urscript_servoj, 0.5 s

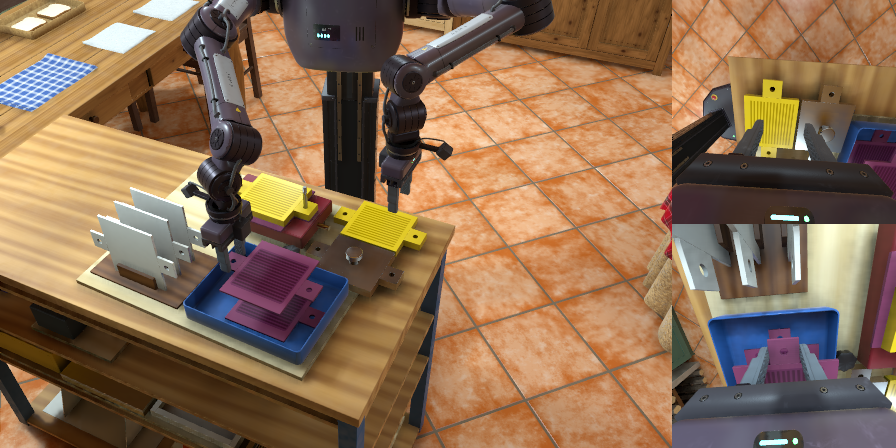R joints 97 6 -130 41 -67 34 59, 654 -170 102, -1 0 -100, -94 35 1, 43. L joints 111 35 -117 101 -72 14 44, 490 163 155, 0 -1 -100, 94 -35 0, 58. Torso joints 783. Base. Camera 1584 166 1052, -74 -10 -67, -11 99 -2
servoj([1.6942, 0.1096, -2.2764, 0.7129, -1.1750, 0.5937, 1.0348]) # right
rq_move(154) # right
servoj([1.9351, 0.6124, -2.0351, 1.7646, -1.2643, 0.2399, 0.7660]) # left
rq_move(121) # left
set_torso([0.783])
set_base([0.000, 0.000, 0.0000])

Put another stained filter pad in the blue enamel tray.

servoj([1.5128, -0.0157, -2.3901, 0.4473, -1.0712, 0.6810, 1.0186]) # right
rq_move(179) # right
servoj([1.9351, 0.6135, -2.0350, 1.7656, -1.2640, 0.2399, 0.7660]) # left
set_base([0.000, 0.000, -0.0001])
